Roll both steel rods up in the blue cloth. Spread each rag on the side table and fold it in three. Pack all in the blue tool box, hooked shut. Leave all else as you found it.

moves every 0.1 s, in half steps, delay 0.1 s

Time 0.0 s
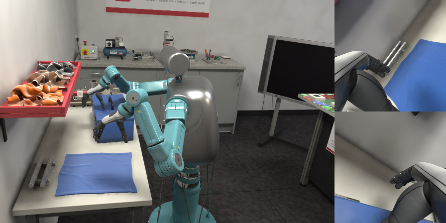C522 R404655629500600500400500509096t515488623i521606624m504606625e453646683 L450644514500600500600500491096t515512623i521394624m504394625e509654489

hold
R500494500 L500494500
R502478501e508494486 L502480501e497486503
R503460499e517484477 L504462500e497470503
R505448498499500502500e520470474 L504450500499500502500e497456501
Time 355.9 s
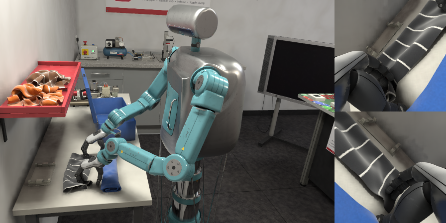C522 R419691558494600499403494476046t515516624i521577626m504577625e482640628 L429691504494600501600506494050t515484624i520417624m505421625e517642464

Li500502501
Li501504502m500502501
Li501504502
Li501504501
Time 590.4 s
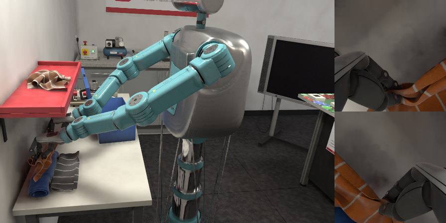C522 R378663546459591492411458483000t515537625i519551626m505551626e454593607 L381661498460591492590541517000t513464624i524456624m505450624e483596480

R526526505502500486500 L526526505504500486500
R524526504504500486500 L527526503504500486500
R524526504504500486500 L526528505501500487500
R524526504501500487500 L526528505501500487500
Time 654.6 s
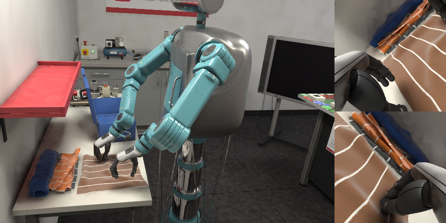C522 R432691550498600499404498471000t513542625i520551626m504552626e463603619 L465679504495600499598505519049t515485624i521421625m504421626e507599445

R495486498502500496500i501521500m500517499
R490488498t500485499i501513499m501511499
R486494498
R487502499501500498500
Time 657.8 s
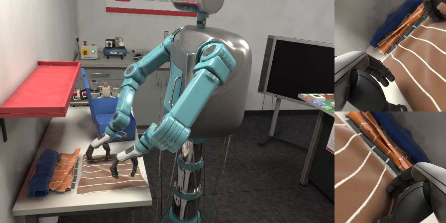C522 R428692549500600500404500471050t515514624i521580625m504579625e462603617 L465679504495600499598505519049t515485624i521421625m504421626e507599445

hold
Rt501504500i500497500m500497500
R499508502t501505500i500495500m500496500
Rm500495500
R497508501i500495500m500495500
Rt500505500i500495500m500496500
R497508501m500496500
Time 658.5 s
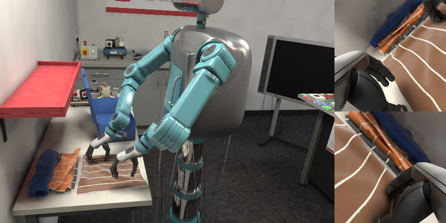C522 R428692549500600500404500471044t515516624i521576625m505575625e462603617 L465679504495600499598505519049t515485624i521421625m504421626e507599445

Ri500495500m500496500
R497508501t500505500i500496500m500496500
R497508501i500495500m499496500
R497508501t501505500i500496500m499496500
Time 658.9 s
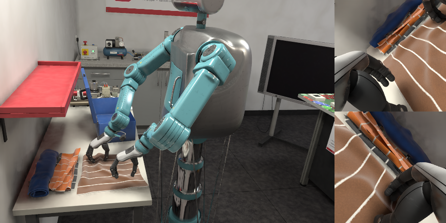C522 R427692549500600500404500471037t514518624i521571625m505571625e462603616 L465679504495600499598505519049t515485624i521421625m504421626e507599445

Rt501506500i500496500m500496500
R499508502i500495500m500496500
R499508502t501506500m500496500
Rt500506500i500495500m500496500
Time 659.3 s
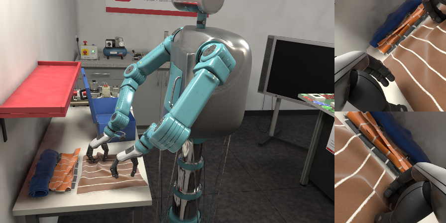C522 R427692549500600500404500471030t515521625i521566625m504566625e462603616 L465679504495600499598505519049t515485624i521421625m504421626e507599445

Rt500507500i500495500m500496500
Rt500507499i500495500m500496500
Rt501507499i500495500m500495500
Rt501507500i500495500m500495500
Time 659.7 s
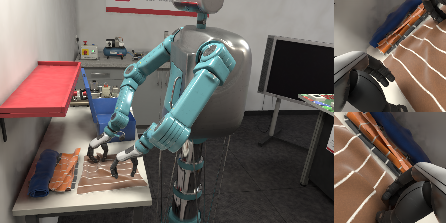C522 R427692549500600500404500471020t514526625i521560625m504561625e462603616 L465679504495600499598505519049t515485624i521421625m504421626e507599445

Ri500495500m500495500
Rt500504500i500495500m500495500
Rt500506500i500494500m500495500
Rt500506500i500494500m500495500
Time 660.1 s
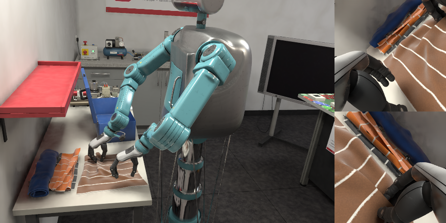C522 R427692549500600500404500471008t515532625i521555626m504555625e462603616 L465679504495600499598505519049t515485624i521421625m504421626e507599445

Rt500507500i500493499m500495500
Rt500502499m500495500
Rt501508498i500495498m500498499
Rt502516495i499492497m501496498
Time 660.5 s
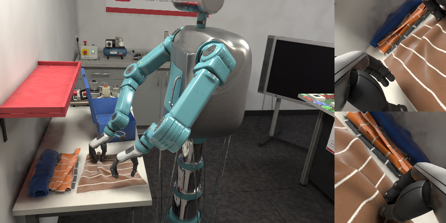C522 R427692549500600500404500471001t515534626i521549625m504550626e462603616 L465679504495600499598505519049t515485624i521421625m504421626e507599445

Rt502524492i499489495m501495497
Rt503526491i498488494m501494496
R501504503500500504500m500493496
R499496502498500510500
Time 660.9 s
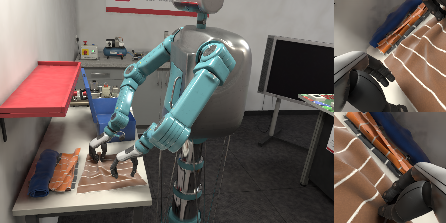C522 R427692549500600500404500471000t515534625i524547625m505550626e462603616 L465679504495600499598505519049t515485624i521421625m504421626e507599445

R498484499495500515500i493489495
R498474499493500521500
R498468499492500527500
R496466498491500531500i499486494
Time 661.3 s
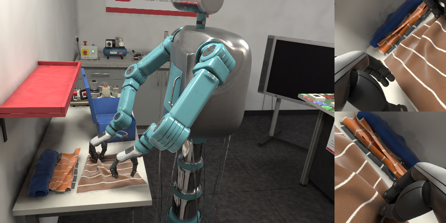C522 R426689549490599497405489471000t514536625i520549625m504550625e463604619 L465679504495600499598505519049t515485624i521421625m504421626e507599445

R495468498491500531500
R494470499491500531500e509508508
R496474498492500529500e507508503
R499482497492500523500
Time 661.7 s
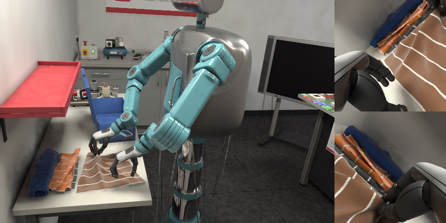C522 R424681548468594491410467473000t515535625i523547625m504550625e466606622 L465679504495600499598505519049t515485624i521421625m504421626e507599445

R499488497495500517500
R498492499497500512500
hold
R500500500499500502500
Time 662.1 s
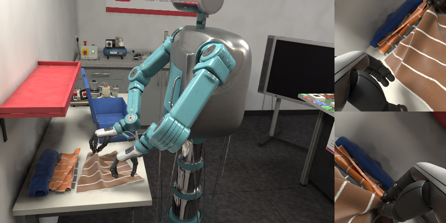C522 R423678548456589487415454474000t516535625i523547625m504549625e467607622 L465679504495600499598505519049t515485624i521421625m504421626e507599445

hold
hold
R499494497
R500484496
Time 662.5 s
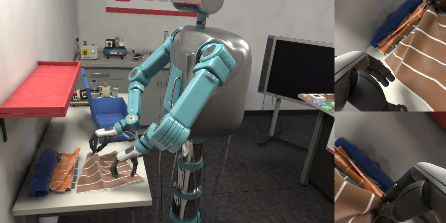C522 R423678548455588487416453474000t516535625i523547625m504549625e467608622 L465679504495600499598505519049t515485624i521421625m504421626e507599445

R501474492
R501468487
R498462484499500502500
R498460484498500504500e486488496
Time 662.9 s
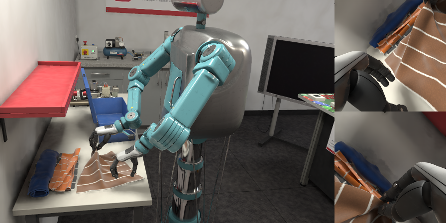C522 R423673546455588486416453474000t516535625i523547625m504549625e466606623 L465679504495600499598505519049t515485624i521421625m504421626e507599445

R498464484
R498472486498500504500
R498480490
R499488493499500502500
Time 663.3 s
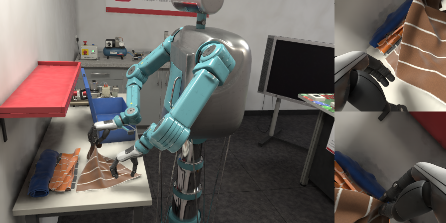C522 R423666543453587486417451475000t515536625i523547625m504548625e464604622 L465679504495600499598505519049t515485624i521421625m504421626e507600445

R500494496
hold
hold
R500500500
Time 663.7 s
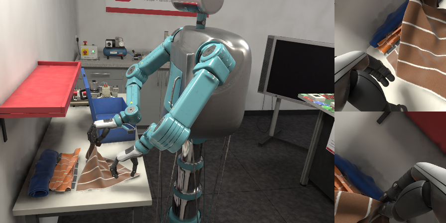C522 R423664542452587485417450475000t515536625i523547625m504548625e464604622 L465679504495600499598505519049t515485624i521421625m504421626e507600445

hold
hold
R492496499499500502500
R485494495500500504500
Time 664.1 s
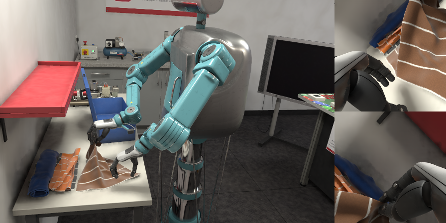C522 R423664542452587485417450475000t515536625i523547625m504548625e464604622 L465679504495600499598505519049t515485624i521421625m504421626e507600445

R476492494499500506500
R471492496498500505500
R463494499498500505500
R457500503498500505500e491490492
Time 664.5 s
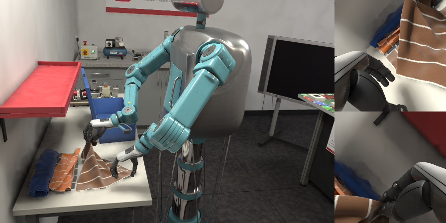C522 R417662541449585485419447476000t515536625i523547625m504548625e463604621 L465679504495600499598505519049t515485624i521421625m504421626e507600445

R457506503499500508500
R463512505
R479524508500500500500
R494532513501500494500
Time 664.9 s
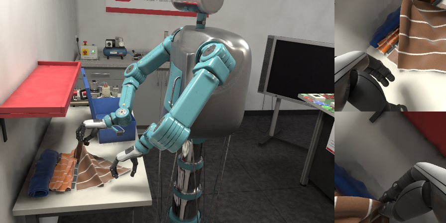C522 R409664541445582484421443476000t515536625i523547625m504548625e462603619 L465679504495600499598505519049t515485624i521421625m504421626e507599445

R504536515503500488500
R508536517505500485500
R515534515505502483500
R521530516506502481500e498496505
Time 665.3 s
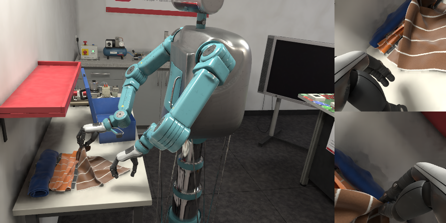C522 R410672545453587486417451475000t515536625i523547625m504548625e463604619 L465679504495600499598505519049t515485624i521421625m504421626e507599445

R525528513506502481500
R523526512506502481500
R521524512504502480500
R519522511504502480500
